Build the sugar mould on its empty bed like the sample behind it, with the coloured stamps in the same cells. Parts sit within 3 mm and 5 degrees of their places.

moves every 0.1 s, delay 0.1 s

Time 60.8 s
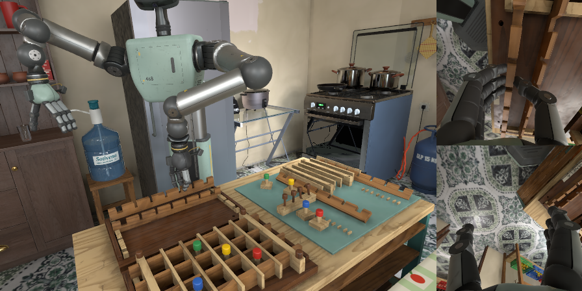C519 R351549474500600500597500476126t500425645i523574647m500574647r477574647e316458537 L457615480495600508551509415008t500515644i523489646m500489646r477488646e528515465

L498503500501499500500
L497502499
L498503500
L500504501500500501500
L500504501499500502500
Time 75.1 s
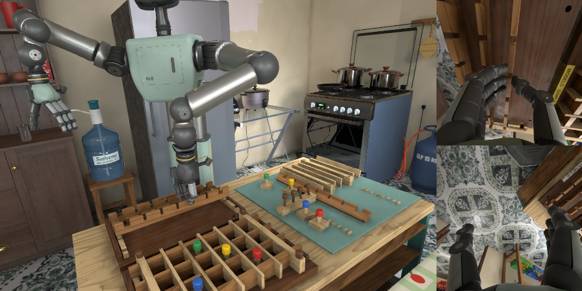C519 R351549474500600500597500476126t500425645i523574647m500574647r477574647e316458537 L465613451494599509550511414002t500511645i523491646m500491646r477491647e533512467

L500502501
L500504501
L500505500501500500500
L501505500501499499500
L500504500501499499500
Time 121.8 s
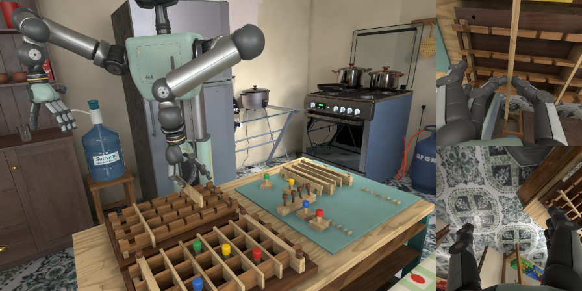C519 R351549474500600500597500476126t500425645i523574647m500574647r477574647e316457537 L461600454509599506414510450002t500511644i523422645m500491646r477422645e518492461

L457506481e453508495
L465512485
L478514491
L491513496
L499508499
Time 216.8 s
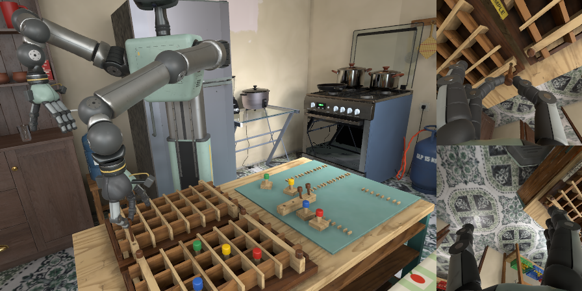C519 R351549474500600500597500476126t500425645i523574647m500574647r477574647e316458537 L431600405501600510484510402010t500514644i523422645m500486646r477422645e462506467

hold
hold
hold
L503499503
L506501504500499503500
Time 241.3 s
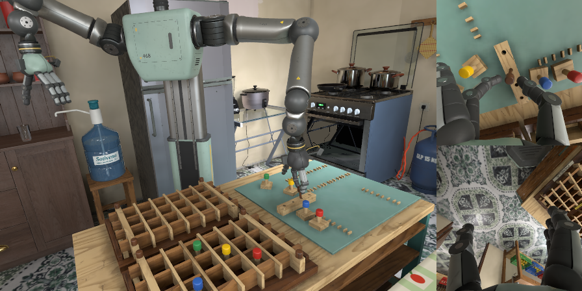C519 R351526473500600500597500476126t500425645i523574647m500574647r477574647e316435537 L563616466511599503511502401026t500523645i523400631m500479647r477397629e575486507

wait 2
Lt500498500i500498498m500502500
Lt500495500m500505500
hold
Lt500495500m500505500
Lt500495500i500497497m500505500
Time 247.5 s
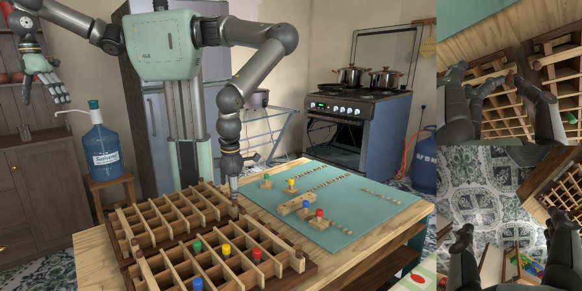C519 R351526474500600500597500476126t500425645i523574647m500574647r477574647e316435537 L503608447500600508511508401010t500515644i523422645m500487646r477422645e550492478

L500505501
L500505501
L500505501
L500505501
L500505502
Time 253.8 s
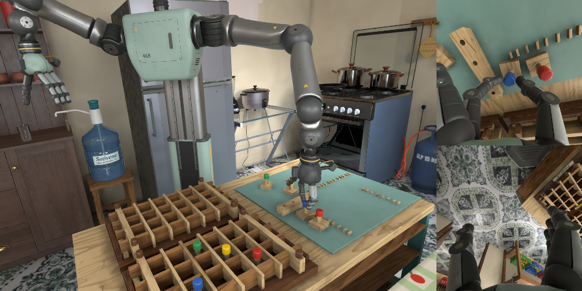C519 R351526474500600500597500476126t500425645i523574647m500574647r477574647e316435537 L563620447498600506511506401021t500521645i523397629m500482647r477398629e566492494

Lt500498499m500502499
Lt500492497i500502501m500512495r500501501
Lt500486493i500505504m500523489r500504504
Lt500481491i500507506m500529485r500508506
L499495501i500507505m500528486r500508506
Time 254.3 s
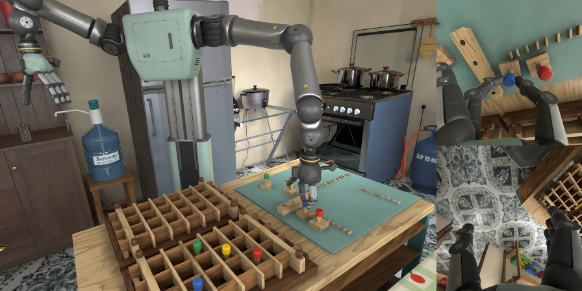C519 R351526474500600500597500476126t500425645i523574647m500574647r477574647e316435537 L563620447498600506511506401015t500518645i523403634m500484646r477400631e566492494

L499489502i500505504r500506505
L497478502i500504503r500507504
L494466502i500506504r500507504
L485460499i500503502r500507504
L473459497r500507504
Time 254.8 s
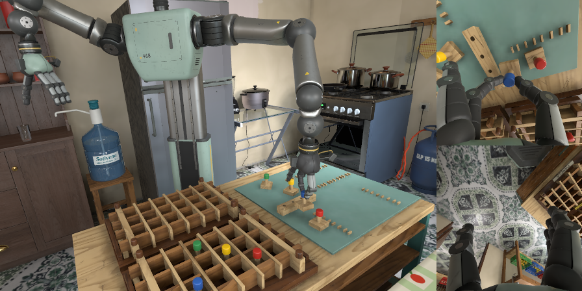C519 R351526474500600500597500476126t500425645i523574647m500574647r477574647e316435537 L561609447498600506511506401015t500517644i523411640m500484646r477412640e570488498

L461466496i500501501r500507504
L453478494500498501500r500507504
L448489493500497502500r500506503
L448496493i500499500e483502476
L447499493500499501500e479501473
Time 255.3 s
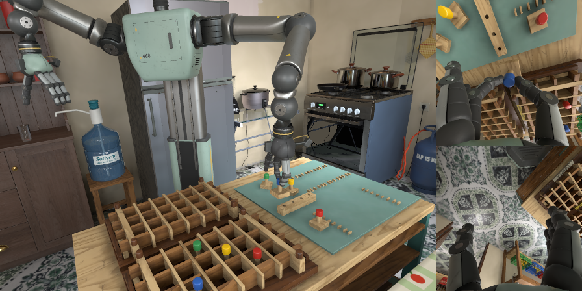C519 R351526474500600500597500476126t500425645i523574647m500574647r477574647e316435537 L538596443496600505513506401015t500517644i523412641m500484646r477420644e569484496

L446498493499498501500
L446499494499498502500
L448500494
L446499493499499501500
L447498493499498501500
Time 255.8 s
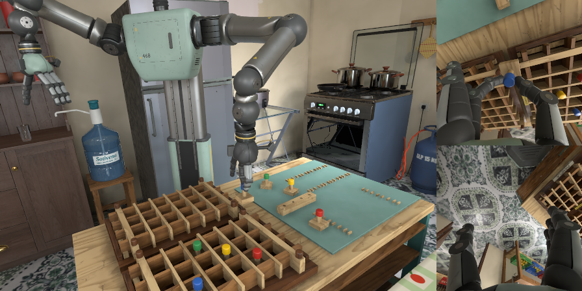C519 R351526474500600500597500476126t500425645i523574647m500574647r477574647e316435537 L509596439494600505515506401015t500517644i523413641m500484646r477422645e558486483

L446499493499498502500
L447499493e465504476
L447499493500498501500
L448498493499498501500
L448499494499499501500
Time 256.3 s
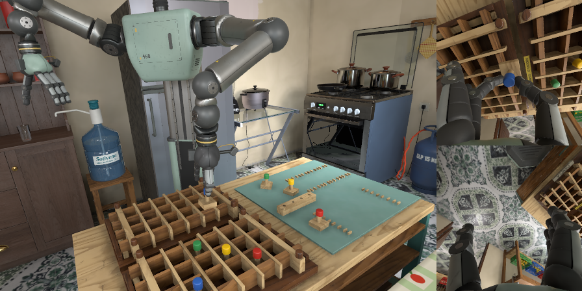C519 R351526474500600500597500476126t500425645i523574647m500574647r477574647e316435537 L480596435492600504519505402015t500517644i523413641m500484646r477422645e541488471

L448499494499499501500
L447500493499498502500
L448503493499497502500
L454507494
L463512495
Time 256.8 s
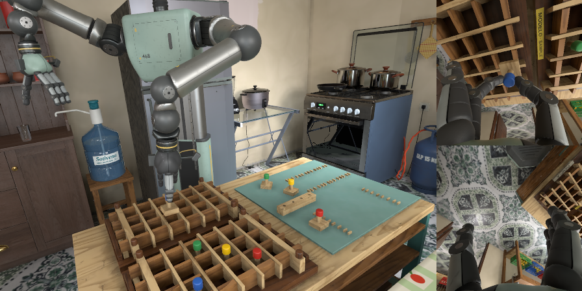C519 R351526474500600500597500476126t500425645i523574647m500574647r477574647e316435537 L451597431490599503522505403015t500517644i523413641m500484646r477422645e519493463

L477514497
L490512500
L498508501
hold
hold
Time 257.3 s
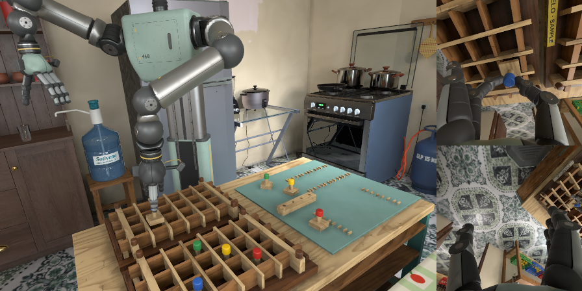C519 R350526474500600500597500476126t500425645i523574647m500574647r477574647e316435537 L442603429490599503522505403015t500517644i523413641m500484646r477422645e507498462

hold
hold
hold
hold
L502499501
hold
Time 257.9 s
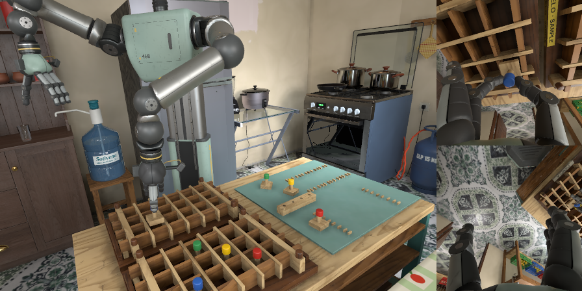C519 R350526474500600500597500476126t500425645i523574647m500574647r477574647e316435537 L442603429489599502522505403015t500517644i523413641m500484646r477422645e507498462

hold
hold
L501500501
L501502501
L501504501
L501503501
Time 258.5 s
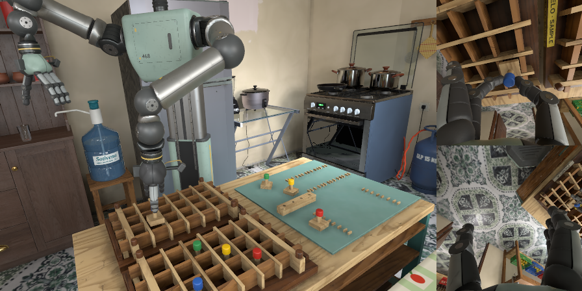C519 R351526474500600500597500476126t500425645i523574647m500574647r477574647e316435537 L443604429489599502522505403015t500517644i523413641m500484646r477422645e507498462

L501502501
L502501502e497498500
L502501502
L501502501501500498500
L500504500502500497500
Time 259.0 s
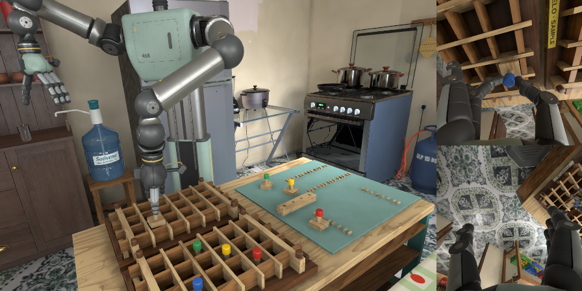C519 R351526474500600500597500476126t500425645i523574647m500574647r477574647e316435537 L443605429489599502522505403015t500517644i523413641m500484646r477422645e506498462

L498504499502500496500
L498504500502500496500
L498504500502500497500
L499504500501500498500
L500504501
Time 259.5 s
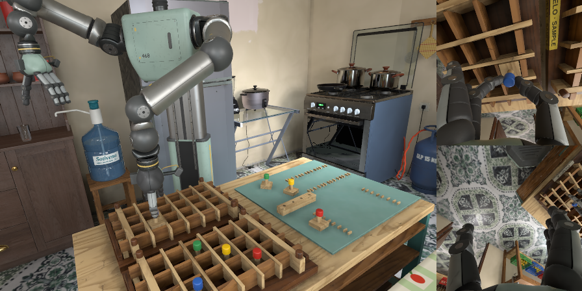C519 R350526474500600500597500476126t500425645i523574647m500574647r477574647e316435537 L442608429495600506523507403015t500517644i523413641m500484646r477422645e497500462

L501504501
L502504501500500500500
L501504501
L501505501
L501505501
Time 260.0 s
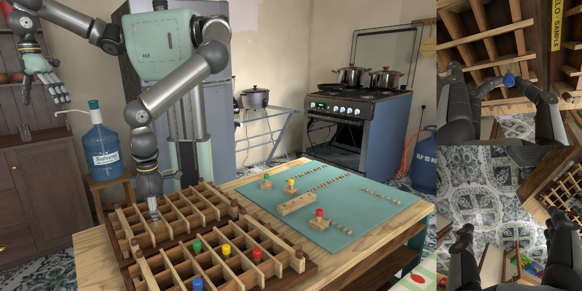C519 R351526474500600500597500476126t500425645i523574647m500574647r477574647e316435537 L442611428497600507523508403015t500517644i523413641m500484646r477422645e495501462

L501505501
L501505501
L501505501
L501503501
hold
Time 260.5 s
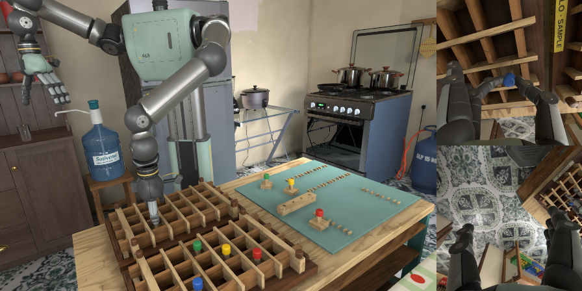C519 R350526474500600500597500476126t500425645i523574647m500574647r477574647e316435537 L442615428497600507523508403015t500517644i523413641m500484646r477422645e493503463

L501500502
hold
L501499501
Lt500489496m500519492
Lt500497499i500499500m500505498
Lt500501500m500499500
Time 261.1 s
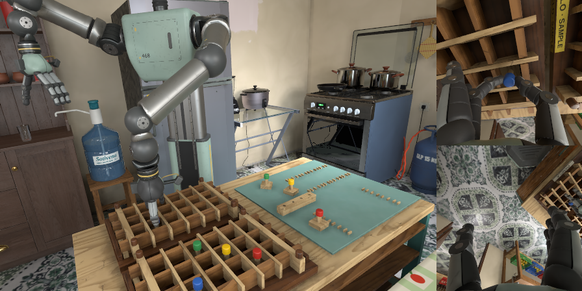C519 R350526474500600500597500476126t500425645i523574647m500574647r477574647e316435537 L442615428497600507523508403015t500517644i523413641m500484646r477422645e493504463

hold
Lt500501500
Li500501501m500500499
Lt500504500i500502502m500497500
Lt500506500i500494496m500495500r500490495
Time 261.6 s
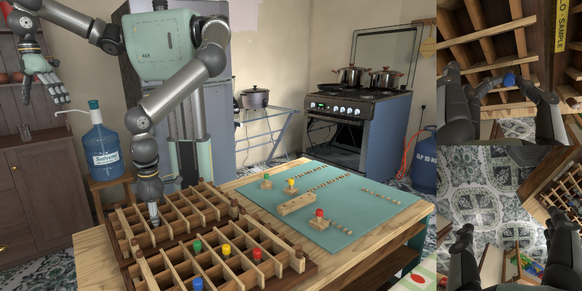C519 R350526474500600500597500476126t500425645i523574647m500574647r477574647e316435537 L442615428497600507523508403019t500519645i523412641m500482646r477422645e493504463

Lt500506500i500492494m500495500r500486492
Lt500503500m500497500r500486492
Li500493495r500487491
L501497501i500491493r500488491
L501494501
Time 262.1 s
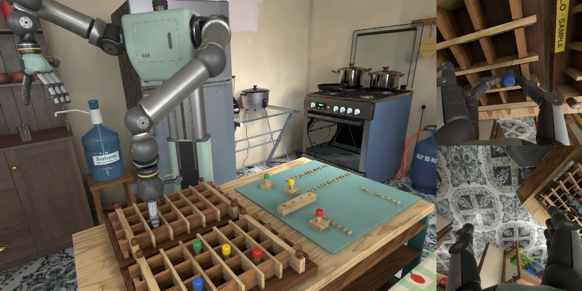C519 R350526474500600500597500476126t500425645i523574647m500574647r477574647e316435537 L442615428497600507523508403029t500524645i523405636m500477646r477407637e493504463

L501490501r500494495
L504485501i500498498
L513481501i500498498
L525482502
L539489502i500497497
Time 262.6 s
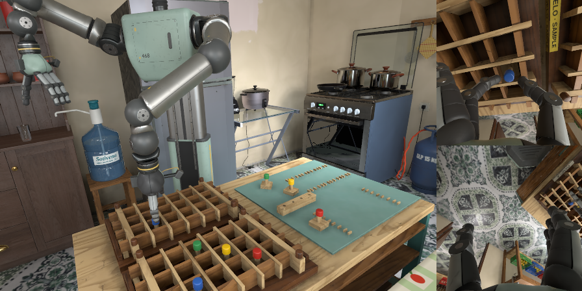C519 R350526474500600500597500476126t500425645i523574647m500574647r477574647e316435537 L444609428497600507523507403029t500524645i523399631m500477646r477398630e498500462

L549497503500501500500
L554500503
L554500503
L555499503
L555499503e535492509
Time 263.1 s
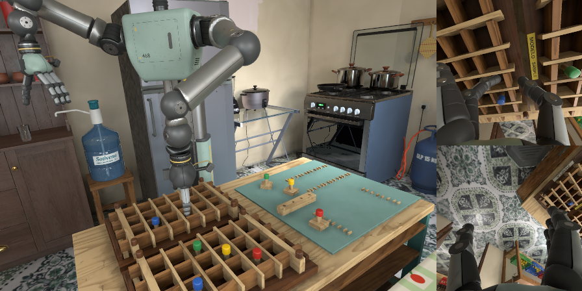C519 R351526474500600500597500476126t500425645i523574647m500574647r477574647e316435537 L469607429497600506522507403029t500524645i523399631m500477646r477398629e521496464

L554499503
L553499503500501500500
L555500503
L554499503
L553499503
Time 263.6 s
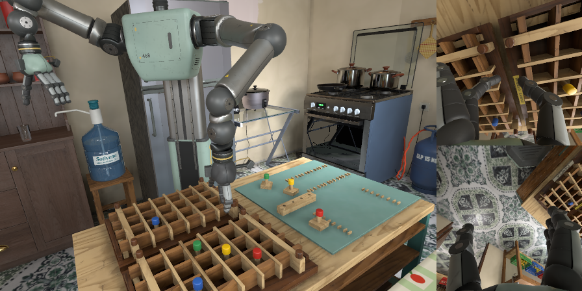C519 R351526474500600500597500476126t500425645i523574647m500574647r477574647e316435537 L498607430497600506521507402029t500524645i523399631m500477646r477398629e541492472

L553499503500501499500
L553500503
L554499503
L553499503e515495511
L553499504
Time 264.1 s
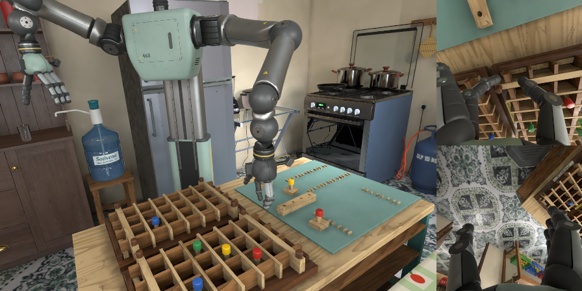C519 R351526474500600500597500476126t500425645i523574647m500574647r477574647e316435537 L528607431497600506520507402029t500524645i523399631m500477646r477398629e555490481

L553498503500501500500
L553499504
L552501504
L548503503
L538509502
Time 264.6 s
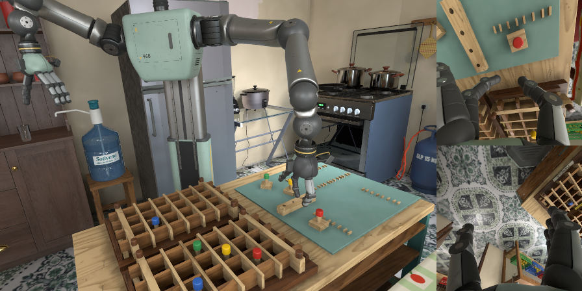C519 R351526474500600500597500476126t500425645i523574647m500574647r477574647e316435537 L557607432497600507519507402029t500524645i523399631m500477646r477398629e561489487

L526515502
L513514502
L503510501
L500504501
hold
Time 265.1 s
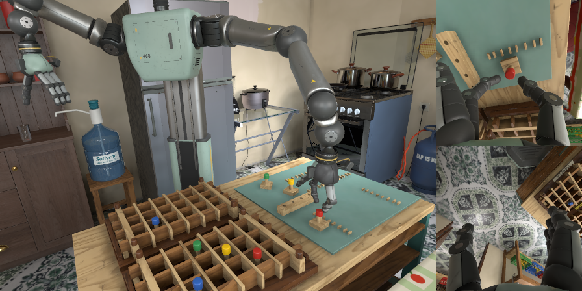C519 R351526473500600500597500476126t500425645i523574647m500574647r477574647e316435537 L570614432497600507519507402029t500524645i523399631m500477646r477398629e559494486

hold
hold
hold
hold
L498499501
L498498502
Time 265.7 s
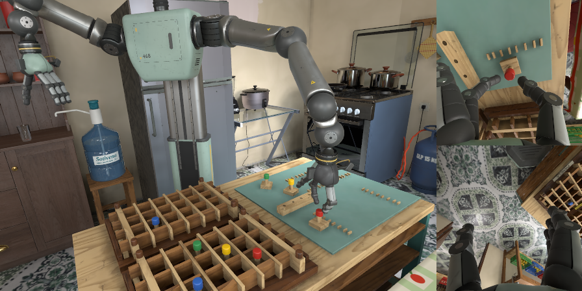C519 R351526474500600500597500476126t500425645i523574647m500574647r477574647e316435537 L570614432497600506519507402029t500524645i523399631m500477646r477398629e559494486

L498498502
hold
hold
L499505502
L499510502
L499510502
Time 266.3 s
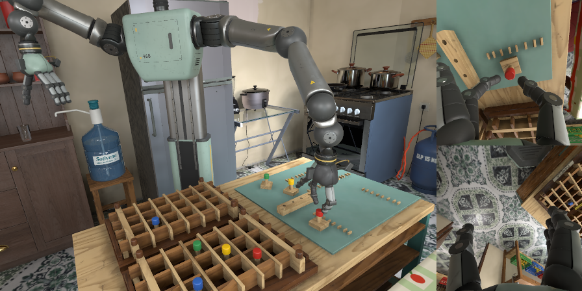C519 R351526474500600500597500476126t500425645i523574647m500574647r477574647e316435537 L569615433497600506519507402029t500524645i523399631m500477646r477398629e558495486

L500507501
L500505501
L499502501
L499500501
hold
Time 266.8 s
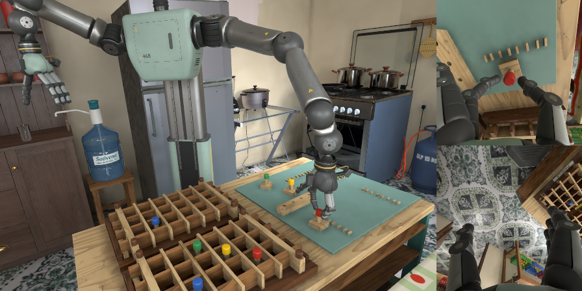C519 R351526474500600500597500476126t500425645i523574647m500574647r477574647e316435537 L569620433497600507519507402029t500524645i523399631m500477646r477398629e556498485

hold
Lt500499500i500498498m500501500
Lt500495500m500504500
hold
Lt500495500m500504500
Lt500495500m500504500
Lt500495500m500504500
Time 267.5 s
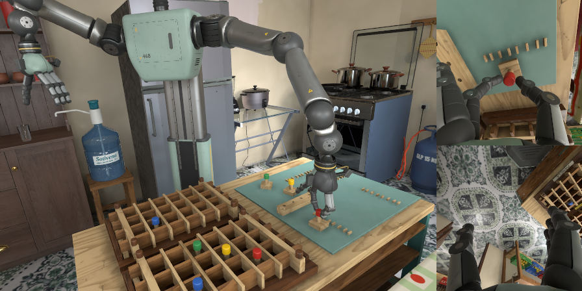C519 R351526474500600500597500476126t500425645i523574647m500574647r477574647e316435537 L569620433497600506519507402021t500520645i523400632m500481646r477398629e556498485

Lt500495500m500504500
Lt500497499m500505498
Lt500490496i500501500m500516494r500505504
Lt500484492i500503503m500526487r500506505
L499498502t500482492i500506505m500527487r500506505
L499493502t500482492i500506504m500528487r500506505
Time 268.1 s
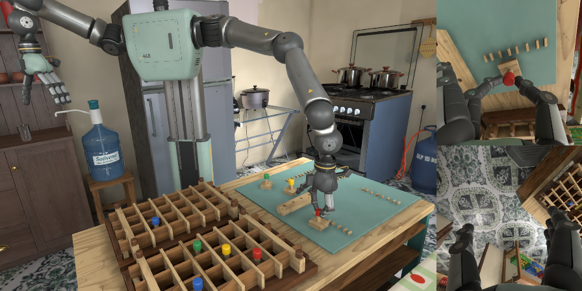C519 R351526474500600500597500476126t500425645i523574647m500574647r477574647e316435537 L569620433497600506519507402015t500517645i523403634m500484646r477401632e556498485

L498485501i500506504r500506505
L495474502r500507505
L491464503i500506504r500507504
L481459506i500507504e515472509
L471461507r500506503e513477509
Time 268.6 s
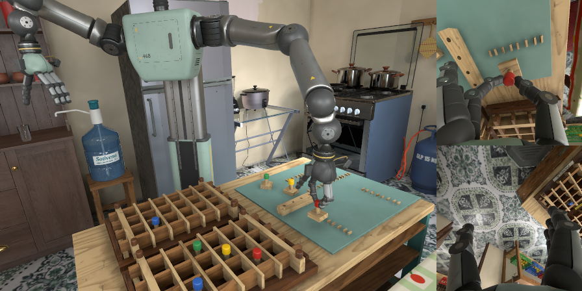C519 R351526473500600500597500476126t500425645i523574647m500574647r477574647e316435537 L568610433498600506519506402015t500516644i523410639m500484646r477410639e562491488

L461471508500501501500r500507504e509486509
L454482510500502502500i500504502r500507504e504491504
L451490510i500504502r500507503
L449496510499501501500
L448499510499501502500
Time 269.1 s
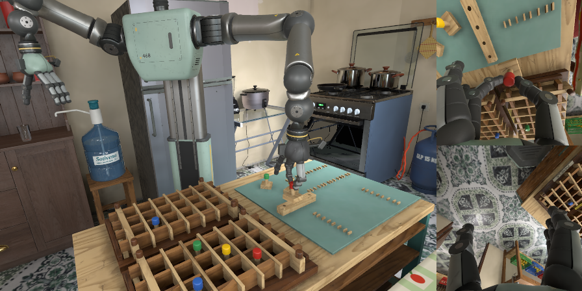C519 R351526474500600500597500476126t500425645i523574647m500574647r477574647e316435537 L547596437496600506517506402015t500516644i523418643m500484646r477419644e567482492

L448499511499501502500i500502501
L448499511
L449499511499501501500
L448499510499501502500
L449499511499501502500e481503481
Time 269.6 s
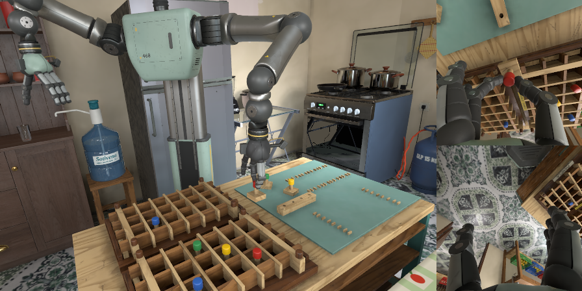C519 R351526474500600500597500476126t500425645i523574647m500574647r477574647e316435537 L519596442494600504515505401015t500516644i523421645m500484646r477422645e563484488

L449499510499502502500e479502480
L449499510
L451502511499501502500
L454505510499502502500
L462510508
